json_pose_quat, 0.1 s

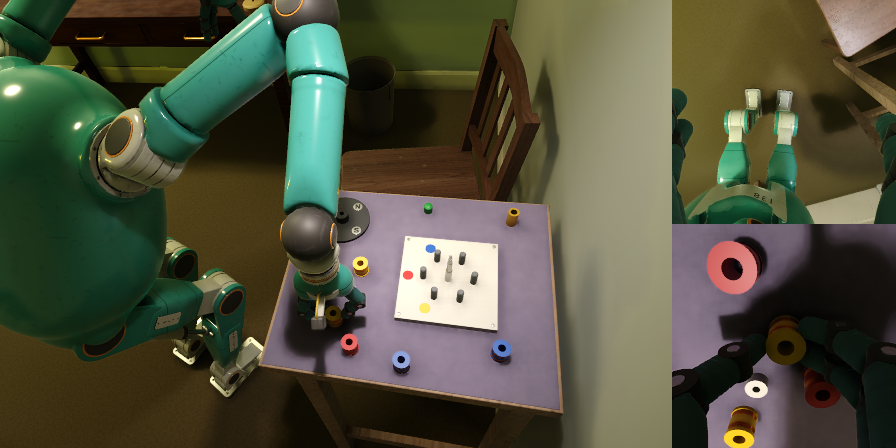R 105 -558 30, 0 -1 -100, -59 81 -1, 21, tips 0 -20 146, 12 18 147, -12 18 147. L 432 -77 208, 0 0 -100, 0 -100 0, 126, tips 0 75 145, 12 -74 147, -12 -74 147. Base. Camera -117 -849 768, 41 43 -80, 59 -79 -13
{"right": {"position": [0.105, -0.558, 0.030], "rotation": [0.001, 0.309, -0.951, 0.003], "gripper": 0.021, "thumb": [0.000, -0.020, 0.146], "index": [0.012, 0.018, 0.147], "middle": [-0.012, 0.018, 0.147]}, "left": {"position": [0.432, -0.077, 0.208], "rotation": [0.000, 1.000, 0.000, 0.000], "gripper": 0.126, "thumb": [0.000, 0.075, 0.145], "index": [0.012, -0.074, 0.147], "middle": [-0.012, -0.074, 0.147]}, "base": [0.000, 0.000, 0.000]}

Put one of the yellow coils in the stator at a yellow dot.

{"right": {"gripper": 0.006, "thumb": [0.000, -0.015, 0.144], "index": [0.012, 0.014, 0.145], "middle": [-0.012, 0.014, 0.145]}}
